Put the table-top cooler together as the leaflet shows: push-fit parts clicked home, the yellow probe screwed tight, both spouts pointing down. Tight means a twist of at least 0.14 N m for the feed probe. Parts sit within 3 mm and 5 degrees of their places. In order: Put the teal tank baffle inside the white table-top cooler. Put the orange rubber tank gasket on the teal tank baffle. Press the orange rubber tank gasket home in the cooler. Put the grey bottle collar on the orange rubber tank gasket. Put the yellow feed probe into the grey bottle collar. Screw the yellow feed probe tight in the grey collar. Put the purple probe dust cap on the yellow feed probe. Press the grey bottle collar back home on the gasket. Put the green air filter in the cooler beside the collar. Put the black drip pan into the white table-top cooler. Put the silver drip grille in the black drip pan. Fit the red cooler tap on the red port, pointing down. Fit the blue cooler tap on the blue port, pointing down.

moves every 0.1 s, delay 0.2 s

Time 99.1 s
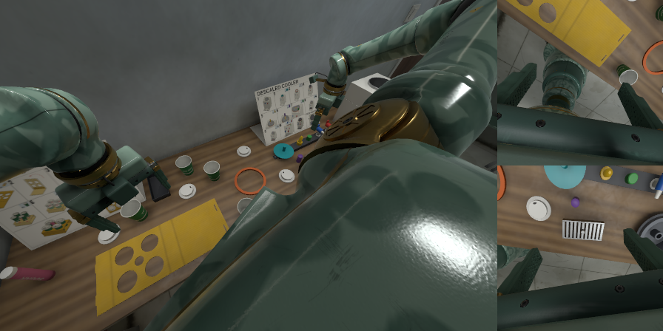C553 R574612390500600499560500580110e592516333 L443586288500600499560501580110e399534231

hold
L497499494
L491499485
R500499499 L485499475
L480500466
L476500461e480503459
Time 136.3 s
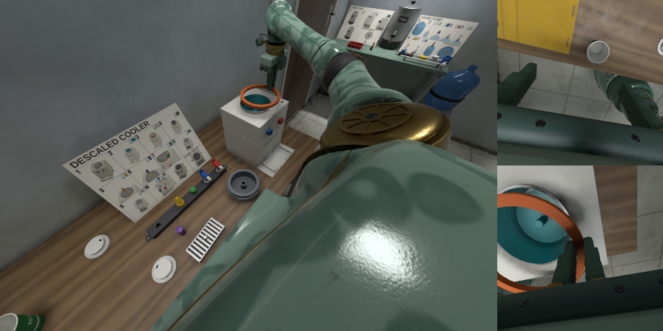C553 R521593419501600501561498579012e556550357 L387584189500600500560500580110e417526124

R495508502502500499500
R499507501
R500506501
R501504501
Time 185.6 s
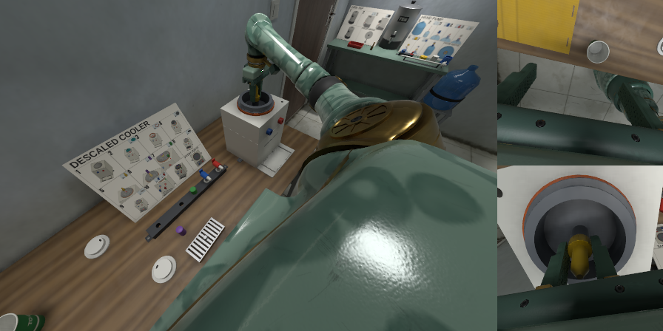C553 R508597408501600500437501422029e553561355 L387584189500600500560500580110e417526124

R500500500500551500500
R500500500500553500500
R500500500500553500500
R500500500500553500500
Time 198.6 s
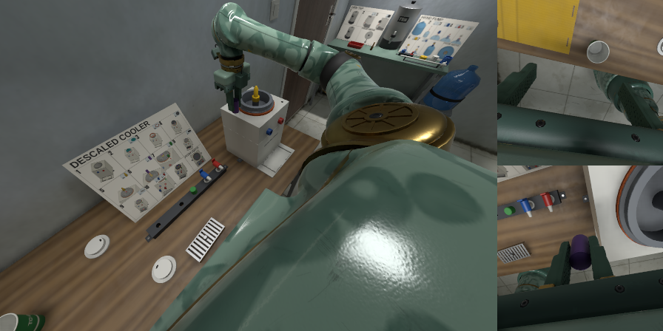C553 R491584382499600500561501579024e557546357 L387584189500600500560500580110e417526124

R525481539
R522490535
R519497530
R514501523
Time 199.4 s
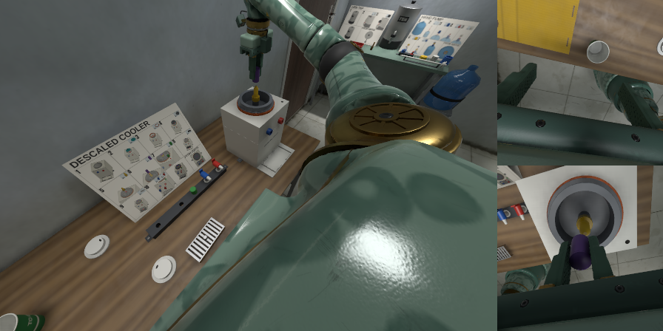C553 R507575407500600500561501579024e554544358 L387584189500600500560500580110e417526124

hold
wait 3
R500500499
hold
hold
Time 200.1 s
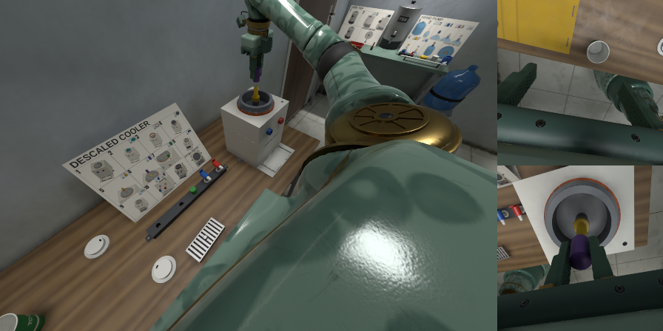C553 R507575408500600499561501580024e554544358 L387584189500600500560500580110e417526124

hold
R500507501500500499508
R501514502
R500515501
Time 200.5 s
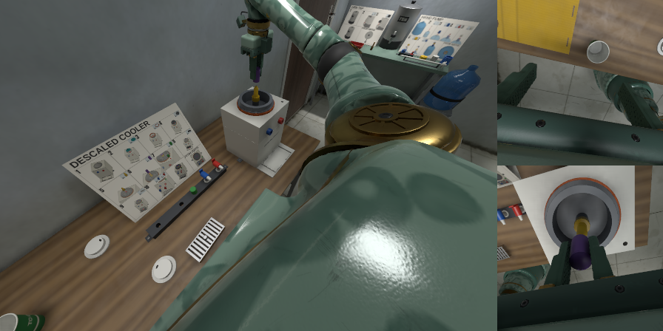C553 R507576408500600499561500579024e554545358 L387584189500600500560500580110e417526124

R500511500
R500507500
R500505500
R500505500
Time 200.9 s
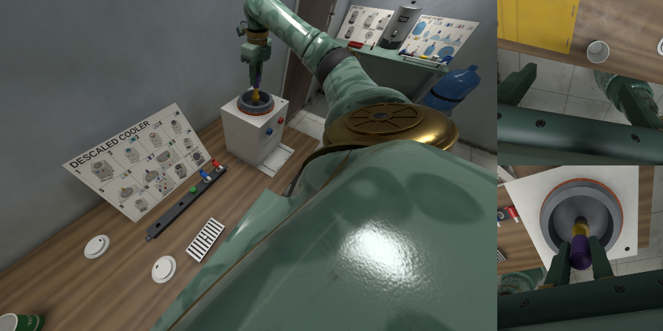C553 R507582408501600499561500580025e554547358 L387584189500600500560500580110e417526124

R500505499
R500509500501500500500
R500512500
R500513500e500508499
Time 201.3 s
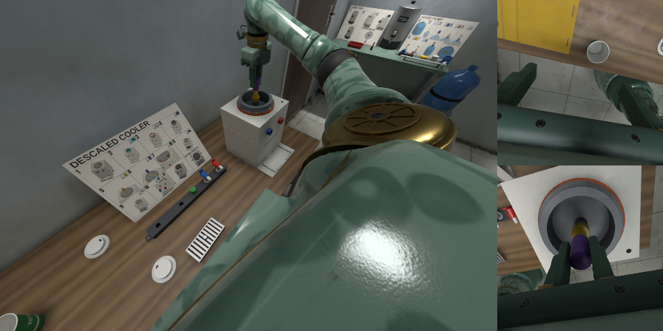C553 R507585408501600500561500580025e555548357 L387584189500600500560500580110e417526124

R500512500e499508499
R500507500
hold
hold
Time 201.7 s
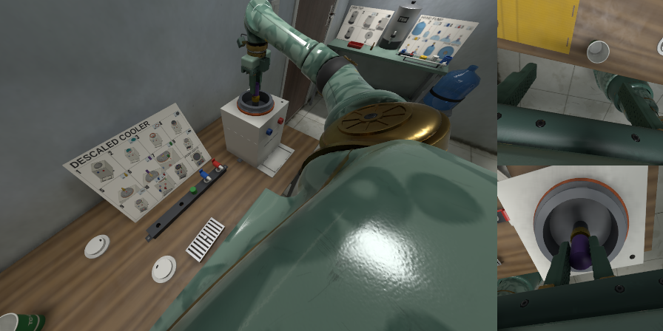C553 R507590408501600500561500580025e555551357 L387584189500600500560500580110e417526124

R500503500500500500490
R500506500
R500506500
R500507501
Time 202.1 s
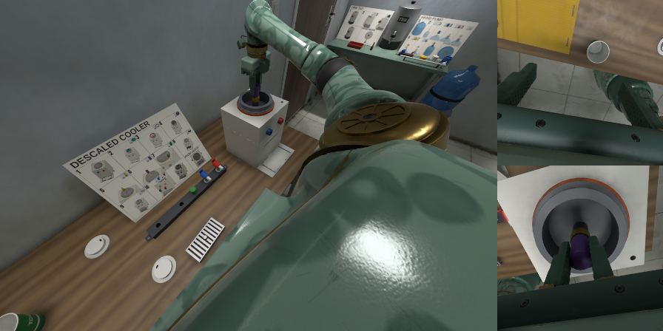C553 R507591408501600500561499579024e555551357 L387584189500600500560500580110e417526124

hold
R499507501
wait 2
R499503501
R500499501
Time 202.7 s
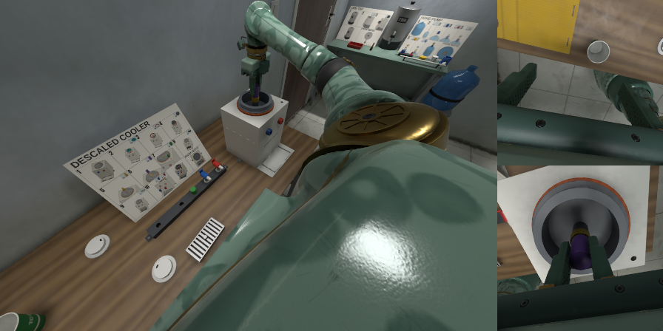C553 R507591409501600500561499579024e555552357 L387585190500600500560500580110e417526125

R500498501
hold
hold
hold
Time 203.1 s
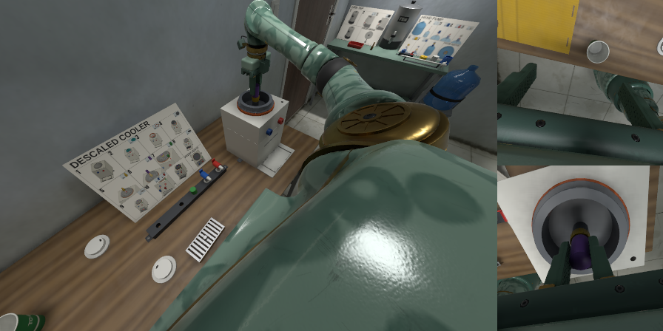C553 R507590408501600500561500580024e555551357 L387584189500600500560500580110e417526124

hold
R500492500
R500485500
R500482500
R500482499
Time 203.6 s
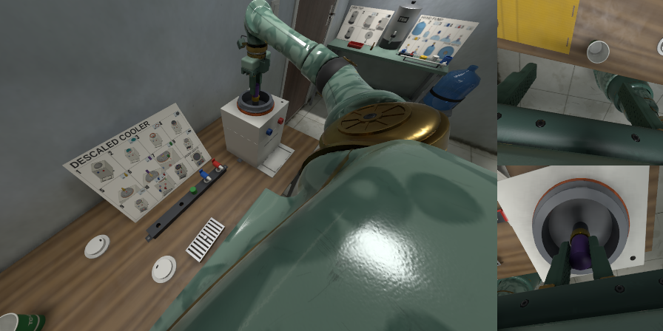C553 R507588408501600500561500580024e555550357 L387584189500600500560500580110e417526124

R500484499
R501487499
R501492500
hold
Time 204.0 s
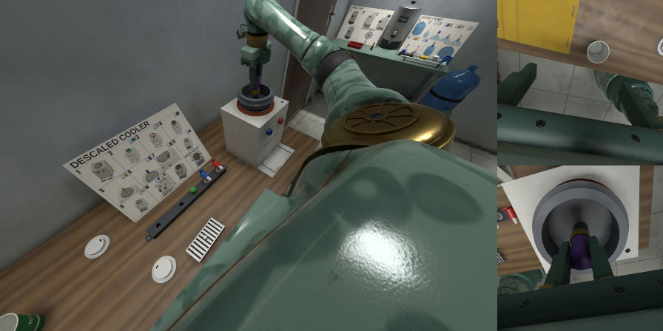C553 R507582408501600500561499580024e554547358 L387584189500600500560500580110e417526124

hold
hold
R500504499
R500508498
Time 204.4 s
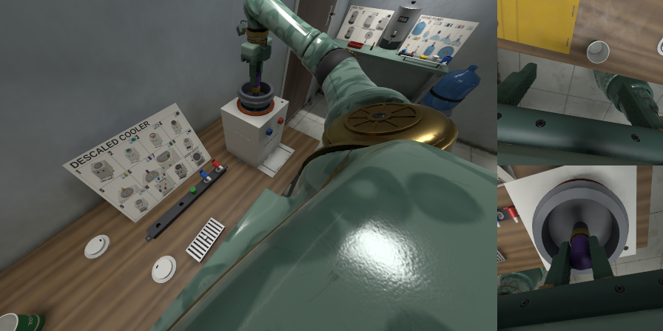C553 R507581408501600500561499580024e554547358 L387584189500600500560500580110e417526124

R500509499
R500507499
R500504499
hold
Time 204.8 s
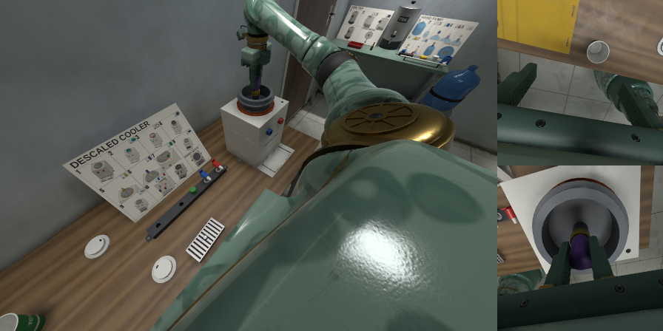C553 R507584408501600500561499580024e555549357 L387584189500600500560500580110e417526124

hold
hold
R500504500
R500510500
R501512500
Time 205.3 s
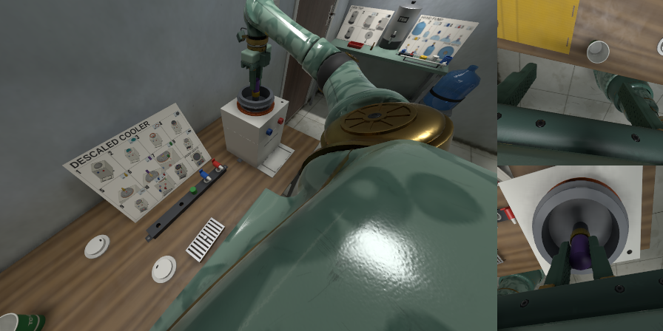C553 R507585408501600500561499580024e555549357 L387584189500600500560500580110e417526124

R501511499
R501510499
R500508500
R500506500
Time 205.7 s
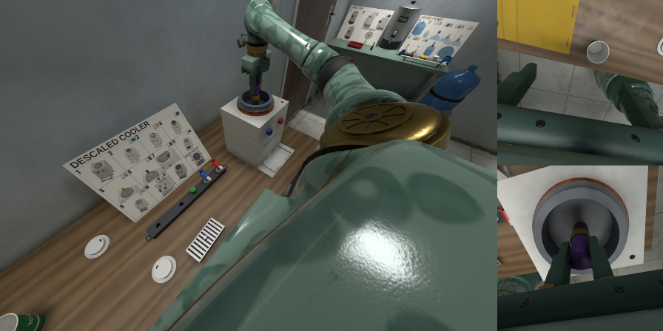C553 R507591408501600500561499580024e556551357 L387584189500600500560500580110e417526124

hold
hold
hold
R500508500
R500509501
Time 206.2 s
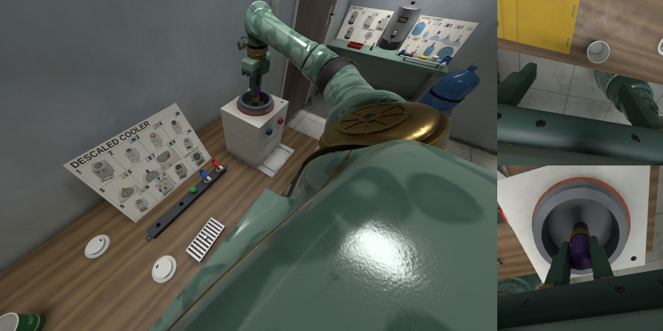C553 R507591408501600500561499580024e556551357 L387585190500600500560500580110e417526124

R500510501
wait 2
R500505500
R500501499500500500526
R500500499
